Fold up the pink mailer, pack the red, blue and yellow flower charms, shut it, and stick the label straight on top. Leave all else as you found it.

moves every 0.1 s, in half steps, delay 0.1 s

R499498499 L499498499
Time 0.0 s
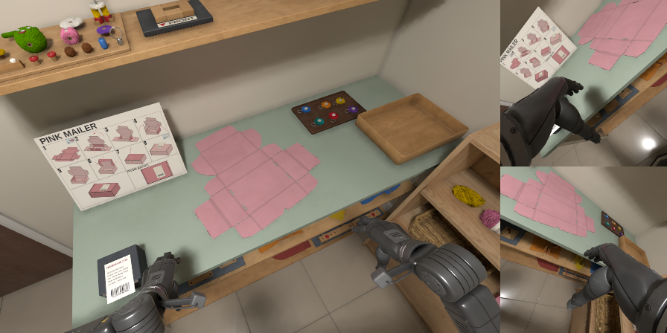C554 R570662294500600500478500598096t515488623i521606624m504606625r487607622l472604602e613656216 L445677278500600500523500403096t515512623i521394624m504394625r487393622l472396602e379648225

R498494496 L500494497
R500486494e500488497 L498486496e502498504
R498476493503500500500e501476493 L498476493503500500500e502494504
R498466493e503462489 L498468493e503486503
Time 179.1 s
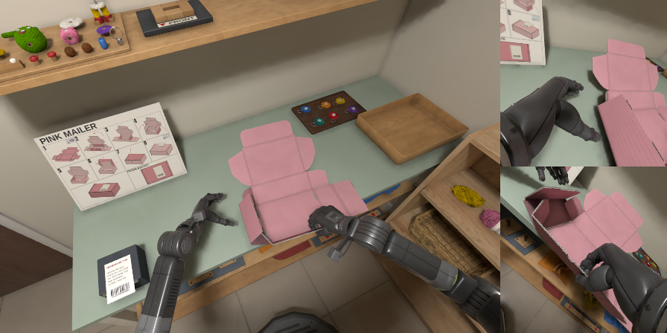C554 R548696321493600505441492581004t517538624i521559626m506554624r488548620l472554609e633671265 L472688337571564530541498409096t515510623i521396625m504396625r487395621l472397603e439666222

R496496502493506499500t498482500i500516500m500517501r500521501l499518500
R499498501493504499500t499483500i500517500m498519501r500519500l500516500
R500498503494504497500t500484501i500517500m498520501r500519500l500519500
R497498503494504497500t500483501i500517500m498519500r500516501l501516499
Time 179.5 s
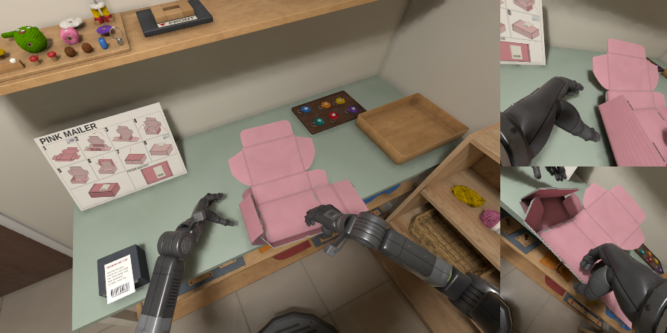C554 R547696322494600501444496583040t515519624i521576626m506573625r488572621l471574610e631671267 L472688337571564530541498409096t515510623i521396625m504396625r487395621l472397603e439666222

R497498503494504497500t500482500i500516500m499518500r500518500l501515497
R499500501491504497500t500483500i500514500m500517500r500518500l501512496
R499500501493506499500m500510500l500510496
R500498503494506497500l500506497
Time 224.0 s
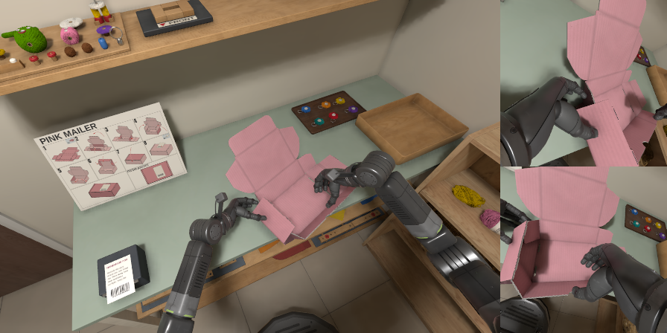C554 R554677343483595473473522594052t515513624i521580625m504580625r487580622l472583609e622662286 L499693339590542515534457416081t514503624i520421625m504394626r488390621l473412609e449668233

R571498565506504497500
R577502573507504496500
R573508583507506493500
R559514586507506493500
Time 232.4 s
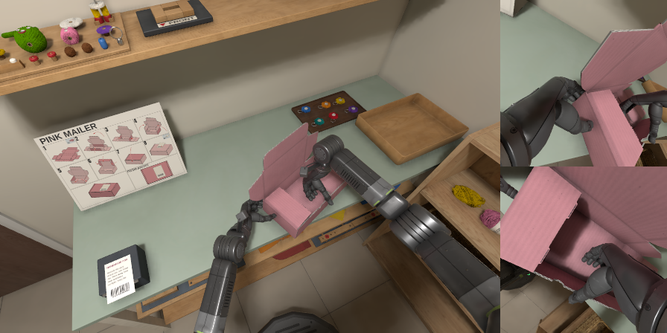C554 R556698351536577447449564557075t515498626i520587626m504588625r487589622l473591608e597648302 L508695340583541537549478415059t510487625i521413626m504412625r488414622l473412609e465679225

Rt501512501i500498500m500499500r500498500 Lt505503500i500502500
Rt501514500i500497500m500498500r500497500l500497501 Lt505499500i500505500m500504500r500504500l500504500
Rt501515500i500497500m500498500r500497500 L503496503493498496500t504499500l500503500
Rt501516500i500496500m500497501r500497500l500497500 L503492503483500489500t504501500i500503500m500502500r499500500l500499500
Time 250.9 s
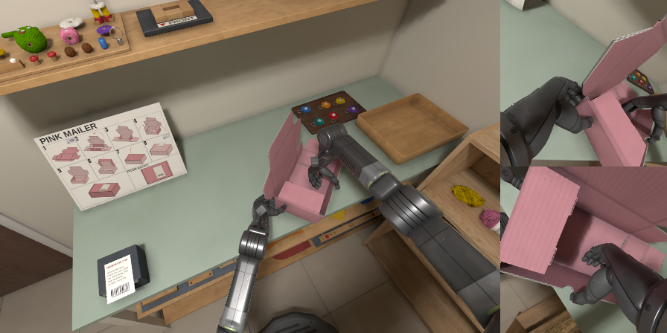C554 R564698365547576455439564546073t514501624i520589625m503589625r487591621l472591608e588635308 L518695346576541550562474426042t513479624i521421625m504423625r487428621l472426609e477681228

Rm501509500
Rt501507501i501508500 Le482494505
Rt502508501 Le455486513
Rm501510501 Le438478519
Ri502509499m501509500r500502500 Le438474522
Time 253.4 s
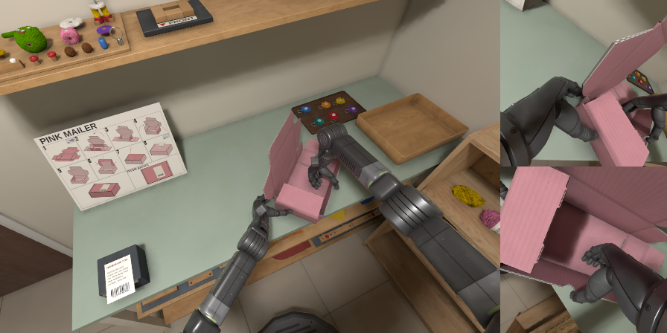C554 R564698365547576455439564546071t515504625i522590625m504590626r487591621l472591608e588635308 L518695346576541550562474426078t512507623i521423625m504404625r488400622l472418609e458672235

R500518489i501511498m501513499 L506500500497490497500
R500520489i500511498r500500501 L510500498494478495500
R501522490 L513500498493472493500e552528489
R501524490t501504500 L514500500493474493500
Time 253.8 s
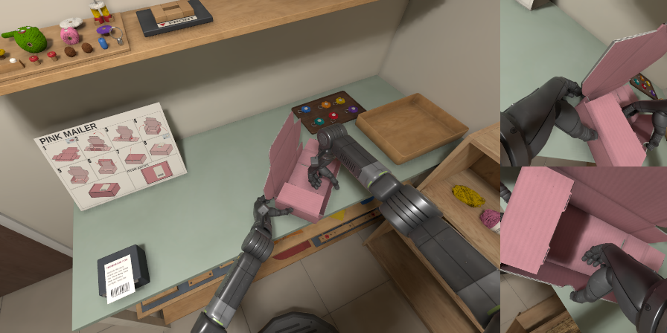C554 R564698365547577456439564546071t515503625i521589625m504589625r488591622l472591608e588635308 L519695346571540557570470435077t512506623i521423625m504405625r488400622l472418609e464675234

Ri501512499m501514500 L510502501496482496500
hold
Ri500513499r500501500 L501502501499498499500
Rm501515500 Li500498500
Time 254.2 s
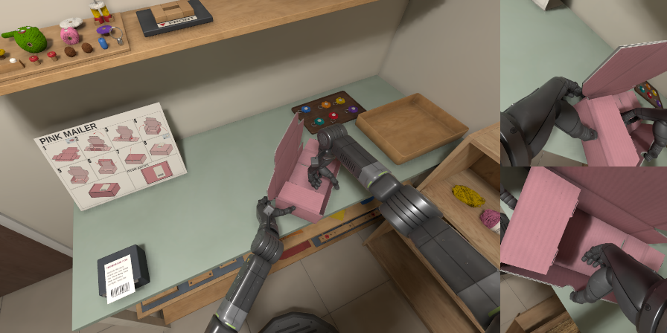C554 R564698365546577456439564546071t515503625i521589625m504589625r487590622l472591608e587635308 L519694346567540562574467441076t512505623i521424625m504405625r488400622l472418609e469677233

Ri501514498 Li500497500
Ri501515498m500516500 Li500496500
Li500499500
Ri501515498r500502499 Li500503500
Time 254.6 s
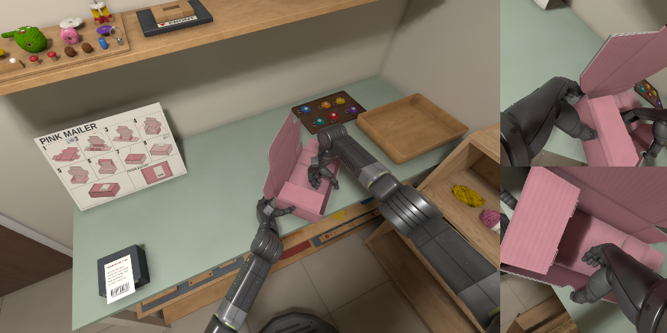C554 R564698365546577456438564546071t515503624i521589626m504589625r487590622l472591608e588635308 L519694346568540562574467441079t512505623i521418625m504405625r488400622l472418609e468677233

Rt501505500 Li500508500
Rt503516500
hold
hold
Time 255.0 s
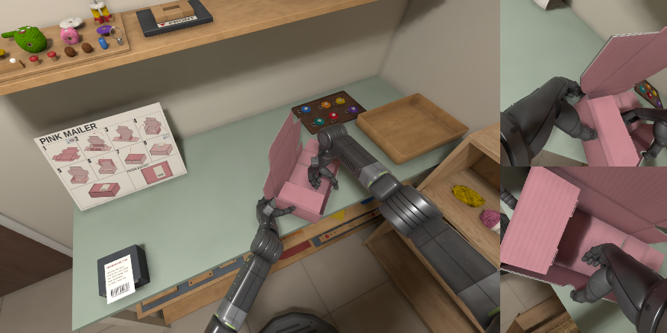C554 R564698365546577456438564546063t516511625i521589626m504589625r487592621l472591608e588635308 L519694346568540562574467441078t512505623i522421626m504405625r488400622l472418609e468677233

hold
hold
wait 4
L506500503491494489500
L509496505484486479500
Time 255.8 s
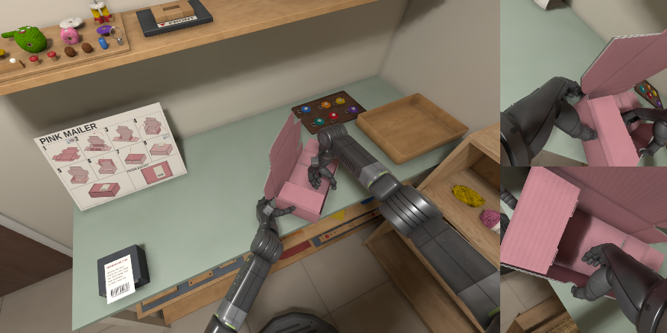C554 R564698365546577456438564546061t517513625i521589626m504590625r487592621l472591608e588635308 L519694346568540562574467441078t512505623i522421626m504405625r488400622l472418609e468677233

L511496505484478479500i499502499
L514498505491472486500i499503499
L517500505500474500500i498504499
L519502507505480510500i498505500
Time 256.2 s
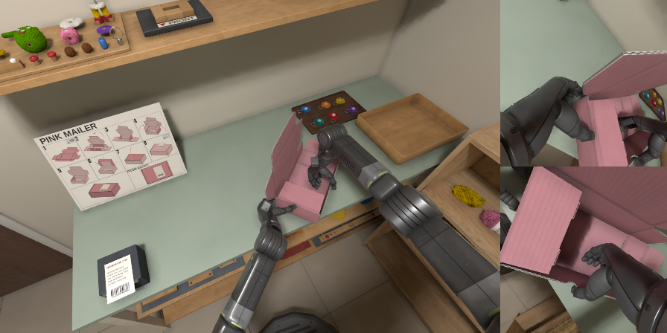C554 R564698365546577456439564546061t517514625i520589626m504590625r487592621l472591608e588635308 L520694346564537567576454454077t506505623i521421625m504405625r488400622l472418609e475679233

L520504511505486510500i499506500
Li500507500
L517506514i501508500
hold
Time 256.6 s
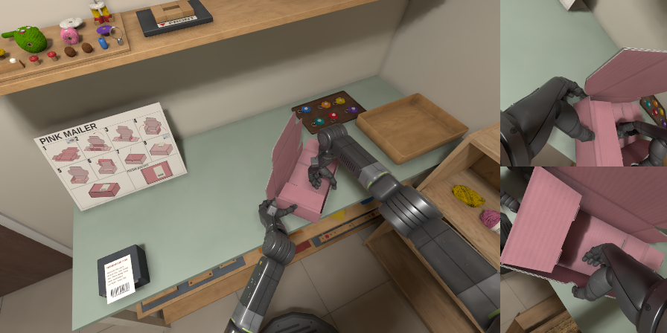C554 R564698365547577456439564547061t515514625i520590626m503590625r487592621l472591609e587635308 L520693345557537573581458458077t507505623i520422626m504405625r488400622l472418609e479680232

hold
L512504511499510504500e485492513
L507504513499524504500e455484515
L505502513494526497500i500499499
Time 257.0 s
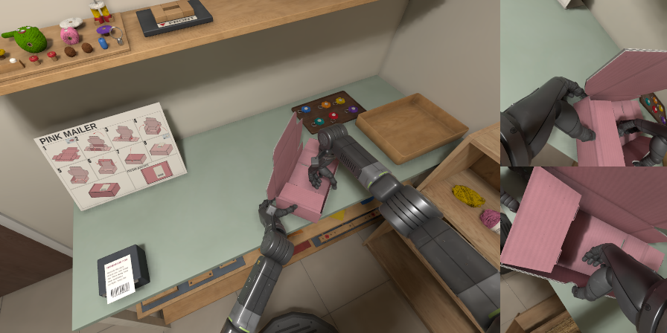C554 R564698365546577456439564547061t516514625i520589626m503590625r487592621l472591608e588635308 L520694346561538570578458454077t509505623i521423626m504405625r488400622l472418609e477680232

L502500510491518489500i500498498
L504496507488500483500i500497498
L506496505487484482500i500501498
L511498505493472490500i499504500
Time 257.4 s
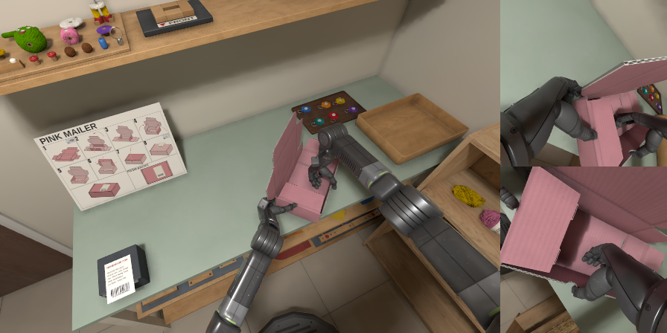C554 R564698365546577456439564547061t516514625i520589626m504590625r487592621l472591608e588635308 L521693347569536563571450451079t512506623i521419624m504405625r488400622l472418609e470677235

L511502505499466501500i499508502
L510502504502476504500
hold
Li501504499
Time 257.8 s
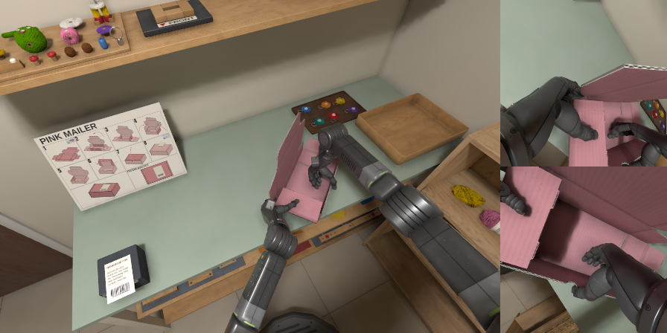C554 R564698365546577456439564547061t516514625i520589626m504590625r487592621l472591608e588635308 L522693347557536573578448464078t513506623i521420626m504405625r488400622l472418609e481679234

L502502504t501500500i501505498
Li501506498
Lt502500500i500508498
Li499508499
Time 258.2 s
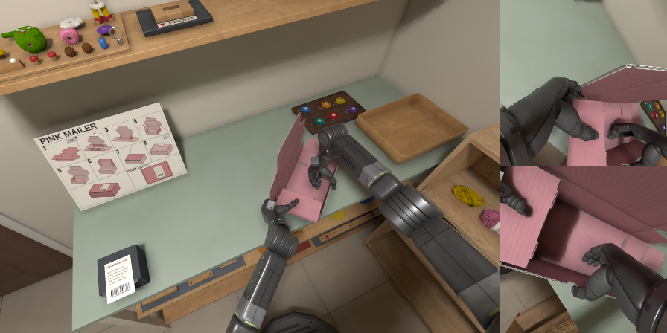C554 R564698365546577456439564547061t516514625i520589626m504590625r487592621l472591608e588635308 L522693347557536574578448465078t514506623i522421625m504405625r488400622l472418609e481679234

L496498504500508500500i498509500
L487496505499524501500t501500500i498508501e447486510
L479494505499536501500e420476515
L475494506499540501500t501500500i500506501
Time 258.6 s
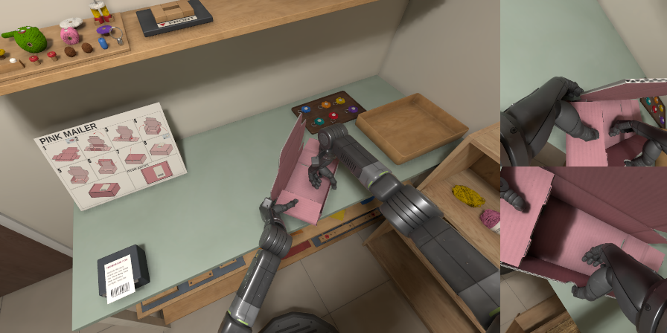C554 R564698365546577456438564547061t516514625i520589626m504590625r487592621l472591608e588635308 L521693347564537567574449457076t515506623i520425625m504405625r488400622l472418609e477678235

L473494505502538504500i501502501
L476492502506536511500i502499500
L476490499510534515500i503496499
L477490498515530519500i503493498
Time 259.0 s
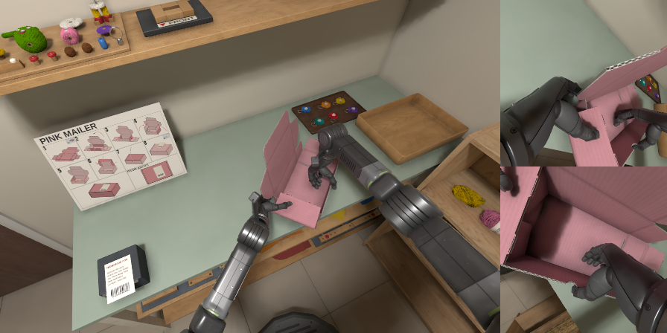C554 R564698365546577456439564547060t516514625i520589626m504590625r487592621l472591608e588635308 L516691347578540548562455436077t516506623i522422626m504405625r488400622l472418609e459671238

L476490496518528519500i501493498
L477492495519526521500i499497498
L476494496523522522500i496504499
L479498496526518522500i496511500
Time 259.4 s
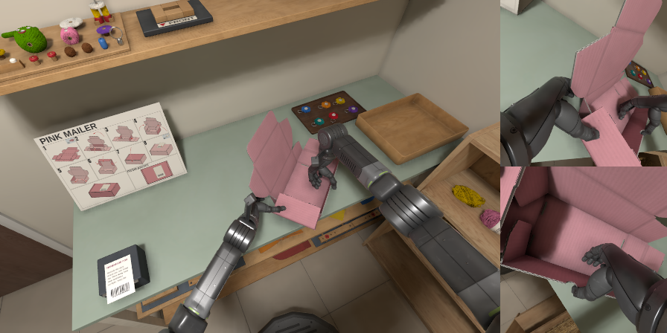C554 R564698365546577456439564547060t516514625i520589626m504590625r487592621l472591608e588635308 L511690345580545539554474420080t516506623i521417624m504405625r488400622l472418609e450666237

L479498496529514522500i496509501
L480498498529512522500i499508501
L483500498530512520500i501508501
L487502499530514520500i504504501
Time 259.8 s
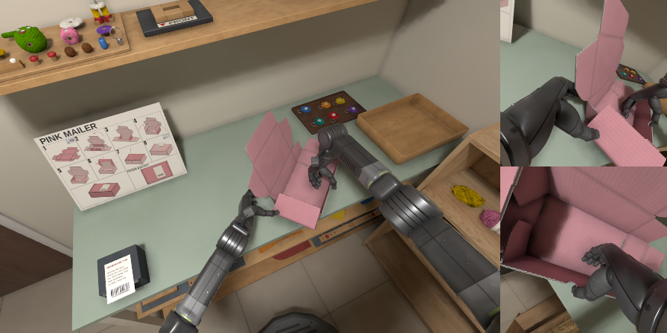C554 R564698365546577456439564547060t516514625i520589626m504590625r487592621l472591608e588635308 L508689345577549541549496413076t516506623i518426625m504405625r488400622l472418609e447666234

L489504500532516519500i506499501
L492506503532516516500i506494500
L496508504524510512500i505490499
L504508504511500505500i501490498
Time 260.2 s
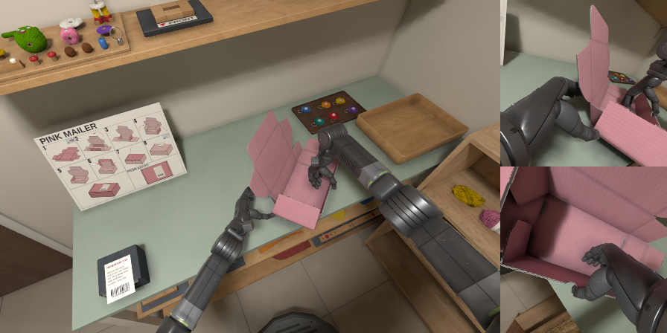C554 R564698365546577456439564547060t516514625i520589626m504590625r487592621l472591608e588635308 L505690344575549544539521410077t516506623i525424626m504405625r488400622l472418609e445665232

L513506504497488497500i496491498
L521504504484478491500i494498499
L524504506476476485500i493506500e549532494
L523506508473482480500t501500500i496509501e534516508
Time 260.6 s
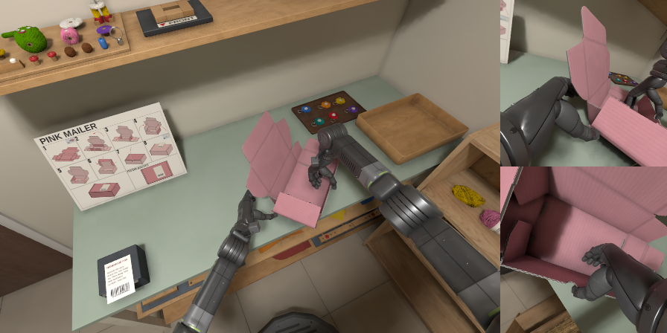C554 R564698365546577456439564547060t516514625i520589626m504590625r487592621l472591608e588635308 L508691345572549549547517413081t516506623i521415624m504405625r488400622l472418609e452671229

L520506508471486475500i499507502e524506515
L523506508470488474500i500502501e523504516
L523506508471486475500i501500501e527506518
L524506509472486474500
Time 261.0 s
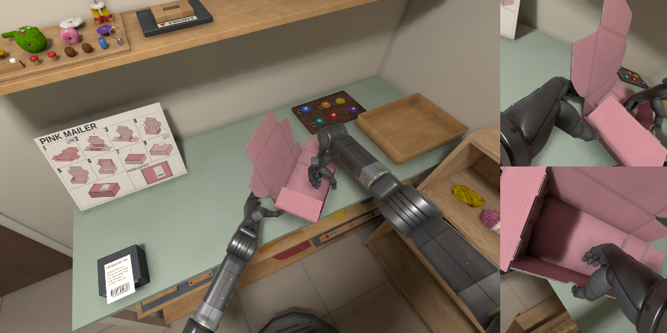C554 R564698365546577456439564547060t516514625i520589626m504590625r487592621l472591608e588635308 L512692346575546547556492418078t516506623i518420626m504405625r488400622l472418609e457673231

L523508508474484475500
L523508508477480475500
L524508504478476477500
L524506501482472478500
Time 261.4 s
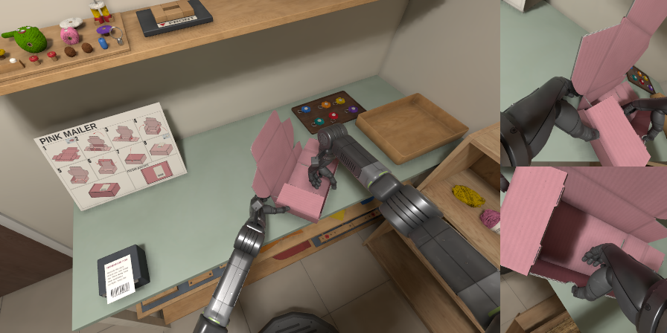C554 R564698365546577456439564547060t516514625i520589626m504590625r487592621l472591608e588635308 L516693347577541549562468429080t516506623i519418626m504405625r488400622l472418609e464675233

L525506499485468483500e565520493
L528506499488464486500e561516494
L523504499493470490500e547510497
Le525506499
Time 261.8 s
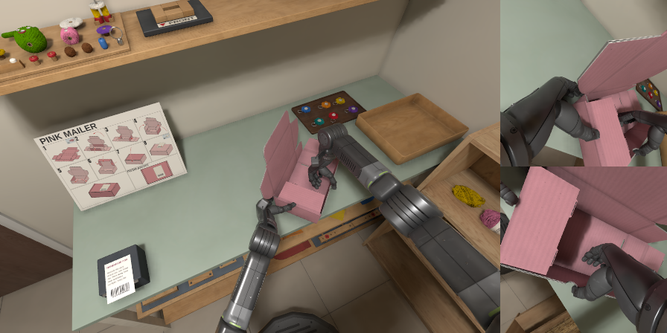C554 R564698365546577456439564547060t516514625i520589626m504590625r487592621l472591608e588635308 L520693347569538562572455447080t517506623i519417626m504405625r488400622l472418609e476679232

L506504503
hold
hold
hold
L511502500500498503500e501500501
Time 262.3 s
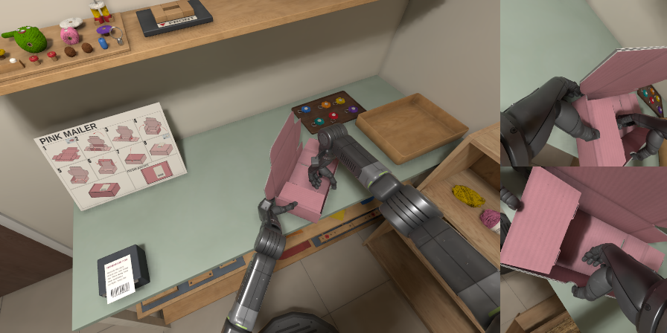C554 R564698365546577456439564547060t516514625i520589626m504590625r487592621l472591608e588635308 L521693347567537564573454450080t517506623i519417626m504405625r488400622l472418609e479680232

L517502500503498506500e500498503
L518504498507494515500e508500500
L517508500510490521500e521506495
L516508501509492517500
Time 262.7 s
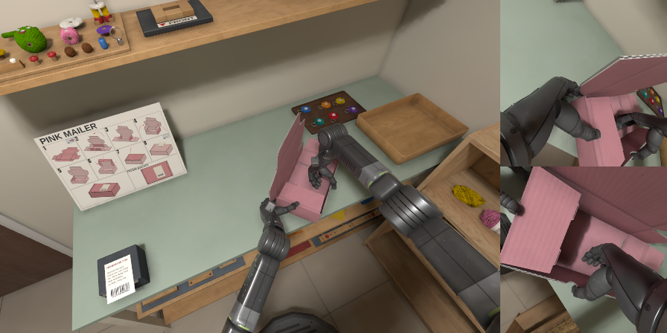C554 R564698365546577456439564547060t516514625i520589626m504590625r487592621l472591608e588635308 L522693346564538567577459450081t519506623i519417626m504405625r488400622l472418609e479680232

L511508503t494500500i500504500
Lt492501500
hold
Lt492501499
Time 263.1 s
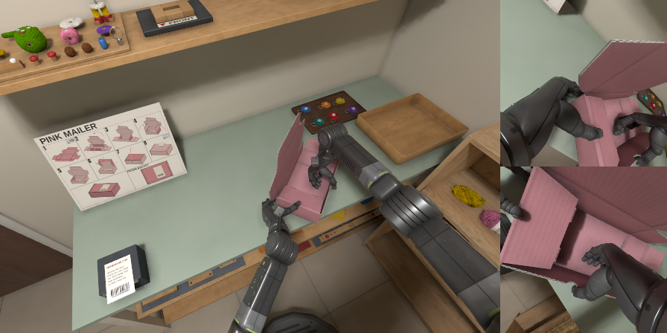C554 R564698365546577456439564547060t516514625i520589626m503590625r487592621l472591608e588635308 L523693346559539571581466452083t523507623i518415626m504405625r488400622l472418609e481681231

R500524489t501502500i501507499m500507500 L506508503502500504500i501505500
Rt500501500i500499500m500501500l500501500 L506508503503500506500
R500520489t500499500i500501500r500501500 L506508503502500507500
R504514487t501500500i500504500m500504500r500503500l500502499 L504508501502500507500
R508506486t501500500i501506500m500506500r500505500l500502499
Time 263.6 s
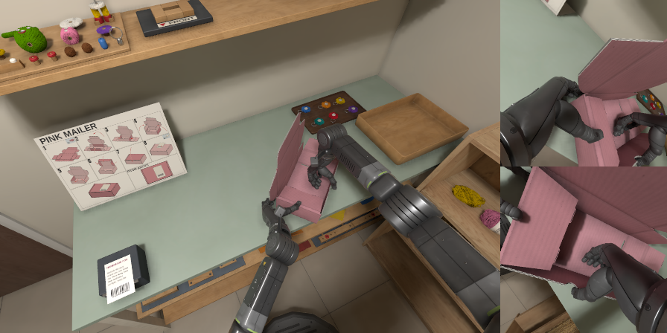C554 R564698365546577456439564547061t515511624i520587626m503587625r487590621l472592608e588635308 L523693346558539572581468452084t524509622i519416626m504405625r488400622l472418609e481681231

R508498486t501499500i501507500m501507500r500506500l500503499
R510486487t500490501i501511500m501510501r501507500l500503499
R512468487t499489500i502512499m501509501r501507500l500501500
R511464491i502510499r500503500
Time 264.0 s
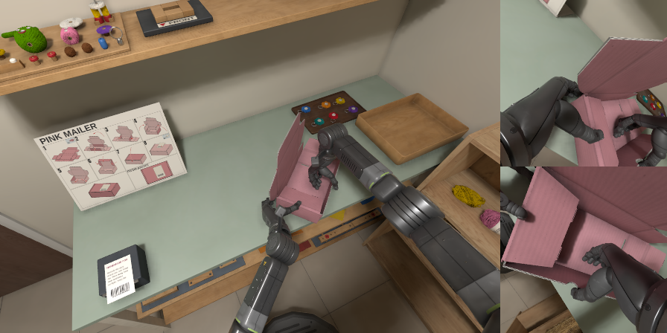C554 R565697364547576455439565546071t516508625i520593626m503594625r487596621l472595607e590637307 L523694347558539572582469452084t524509622i519417626m504405625r488400622l472418609e481681231

R507476496i501501500m500499500r500498501
Rt500499500i500495500m500495500r500495501
Ri499493500m500494500
Ri500495500
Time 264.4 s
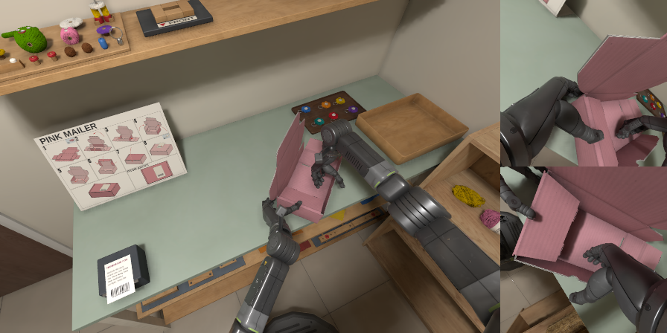C554 R566693363547575454439566545083t515500624i521599626m504597625r488597622l472595607e593637307 L523694347557539572582469452084t524510622i519417626m504405625r488400622l472418609e482681231

R498496496501500501500t500502500i500499500r500498500l500499501
R494484492506506514500t500508500i500494500m500495500r500493500l500494502
R490470488512512525500t500509500i500490500r500491500l500496502
R493464485515516531500t500503500i500496500m500495500r500496500l500495501
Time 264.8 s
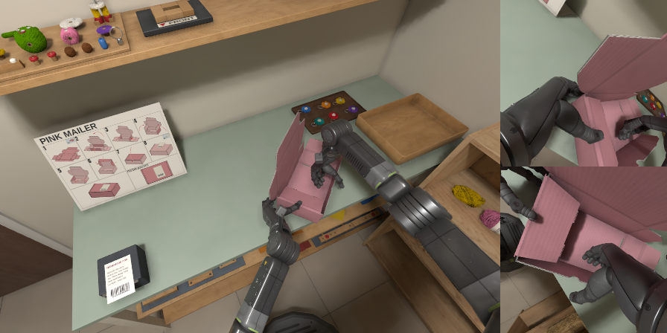C554 R565692362544577455438563547076t515502625i521593626m504592625r488592622l473592608e596639307 L523694347557539572582469452084t524510622i519417626m504405625r488400622l472418609e482681231

R491466480516516532500t500503500i500496500m500495500r500497500
R492470479515516534500m500499500r500498500
R492476479514516532500t500516499i500491500m500497500l499502499
R495484479514514532500t499500500i500499500m500499500
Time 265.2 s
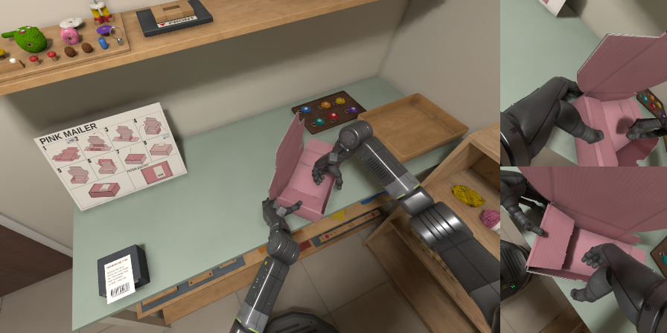C554 R562685359521590461431542560063t515508625i521586626m504586625r488586622l474584611e610648301 L523694347557539572582469452085t524510622i519417626m504405625r488400622l472418609e482681231

R495492479515514531500t500512498i500493499m500494499
R498496476516516532500t500493500i500503500m500499500l499504499
R501498476515516534500
R504498476515516534500
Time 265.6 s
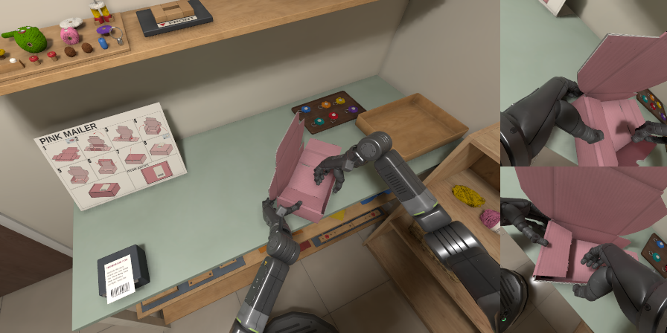C554 R561684356496596471431519570049t515517624i521580625m504583625r488585622l473584611e620656292 L523694347557539572582469452085t524510622i519417626m504405625r488400622l472418609e482681231

R504498476514516532500t500497500i500501500
R502500472515514531500l499503499e538536434
R502500472515514531500
R498502470516514532500
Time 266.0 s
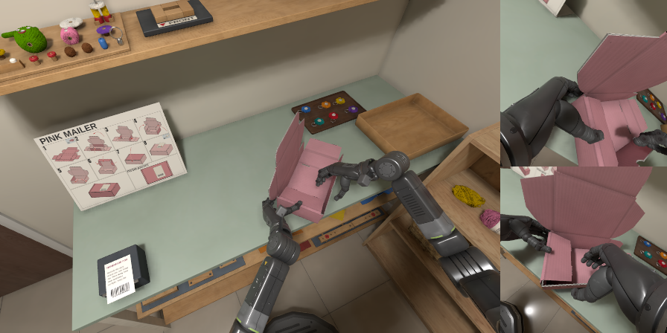C554 R560683350469594485438493579060t515509624i521584626m504584625r488585622l473585610e630666275 L523694347557539572582469452085t524510622i519417626m504405625r488400622l472418609e482681231

R493504469514514529500
R485516469506508517500l500503499
R477530475499502504500
R474532487493498496500
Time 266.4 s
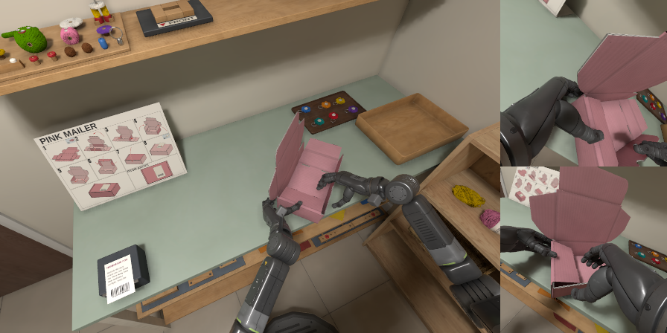C554 R558685345454588494447478582060t515509624i521584626m504584625r488585622l473585610e631672265 L523694347557539572582469452085t524510622i519416626m504405625r488400622l472418609e482681231

R474530495490498493500l499503499
R476522502487496490500
R475518506487496490500
R482508505490498493500
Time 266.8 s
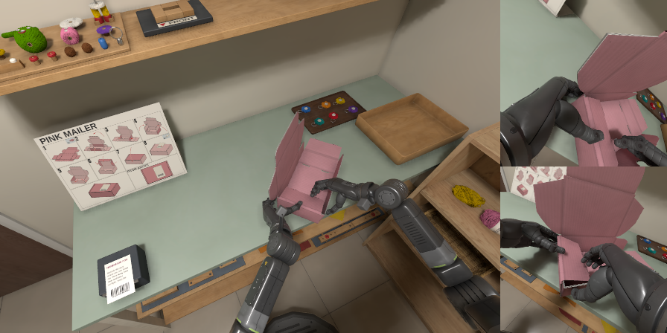C554 R554691344457590488445485582061t515509624i521584626m504584625r488585622l473584610e628673267 L523694347558539572582469451085t524510622i519416626m504405625r488400622l472418609e482681231

hold
Rt501503500
hold
Rt502504500
R496502502496496496500
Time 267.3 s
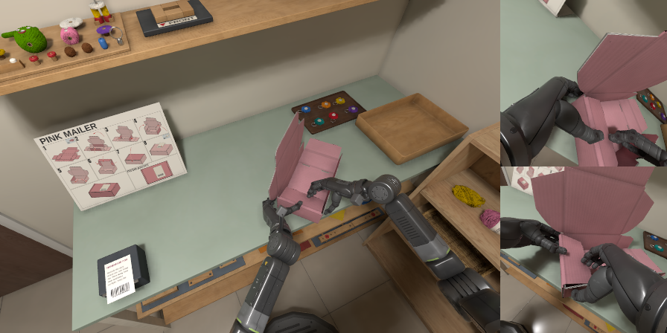C554 R552692344460590483444490582062t514508624i521584626m504584625r488585622l473584611e626672270 L523694347557539572582469452085t524510622i519416626m504405625r488400622l472418609e482681231

R492506503487492490500
R489508503478488485500
R487508502477486484500t502504501 L501508499497500500500
R489508500478486482500 L501506499497500497500
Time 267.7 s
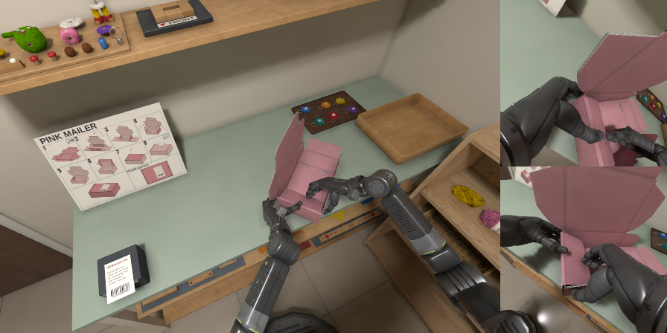C554 R551693344466591474439500580061t515508624i521584626m504584625r488585622l473584611e624670275 L523694347557539572582469452085t524510622i519416626m504405625r488400622l472418609e482681231

R490508499480484481500 L501504499494500495500
R491506497484486485500t502504500 L503504500496500496500
Rt501503500i500498500m500499500r500495500l499502499
Rt501508500i500496500m500497500r500494500l499497499
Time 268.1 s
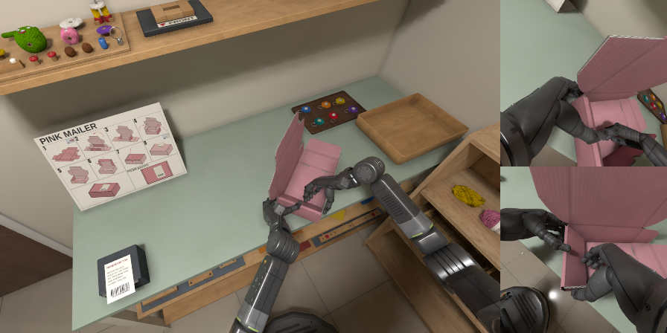C554 R550695344480589459433519572061t515509625i521584626m504584625r488585622l473584611e618665284 L523694347559539571581465453085t520510622i520416626m504405625r488400622l472418609e482681231

Rt501513499i500493499m500496499
Rt501511499i500495499
Rt501508499i500497500r500498500l500498499
Rt501505500i500500501
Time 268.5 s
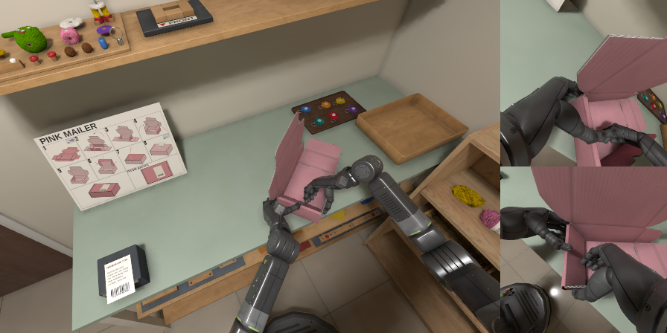C554 R551695343482589458432520571054t514511624i521579625m504581625r488579622l473581610e618664285 L524694347559539571581465453085t520510622i520416626m504405625r488400622l472418609e482681231

R497500500499500499500t501502500i500502501m500501501 L503504497499500499500
R496502499496492493500t501502500 L506502497496500496500
R494504497490482488500t501501500i500503500 L510502495494498492500
R491506495488476486500 L510502495496498493500
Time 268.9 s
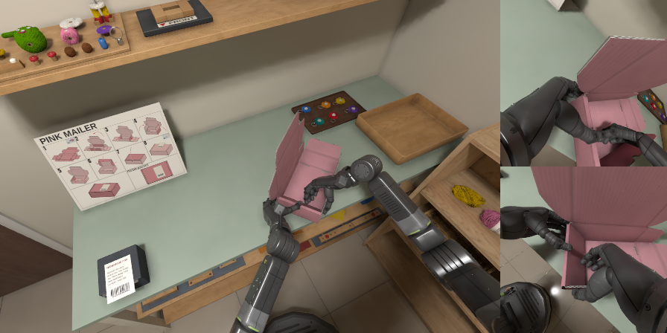C554 R550695343486588455430523568056t514510624i521580626m504581625r488578622l473579609e616663287 L524693347559539571580462454084t519509622i520416626m504405625r488400622l472418609e483681232

R490504493488472486500t501501500 L507502496497500494500
R487502490494470492500 Lt498500500
R488500489498468496500t501501500
R490498488501466501500
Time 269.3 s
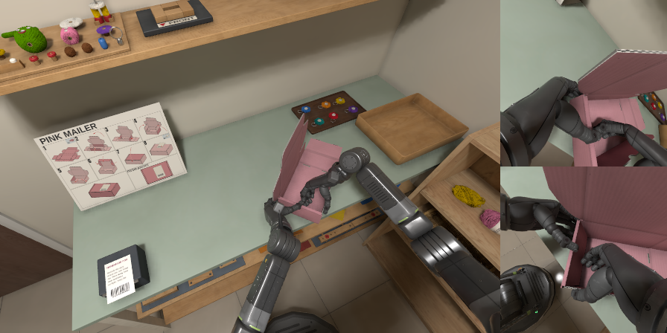C554 R550696342501585448422533554059t515508624i520582626m504582625r488578622l473579609e611659292 L525693347560538571579459455083t517508622i520416626m504405625r488400622l472418609e484681232

R490496488502468504500
R493496493502478504500
R496496496m500501500
R497496497500498500500t499503500i501500500
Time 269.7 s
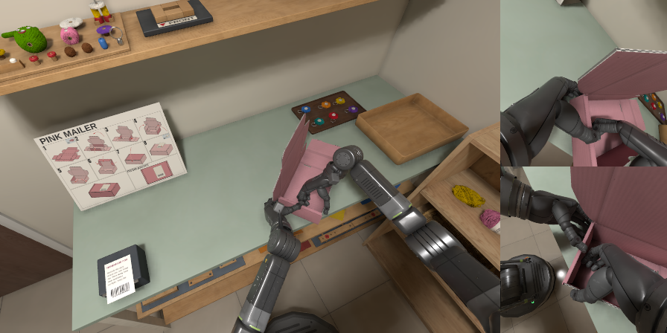C554 R549696341510586450413532537061t516506624i520582626m504582626r488578622l473579609e608657294 L525693347560538571579459455083t518509622i520416626m504405625r488400622l472418609e484681232

hold
hold
R497496494500496500500
R496496493500494500500
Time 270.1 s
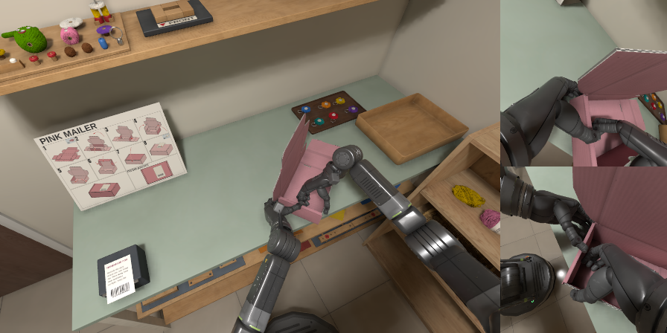C554 R549696341510586450413532537061t516507624i520583626m504582625r488578622l473579609e608657294 L525693347560538571579459455083t518509622i520416626m504405625r488400622l472418609e484681232

R497496492501494501500
R497498492500494503500
hold
hold
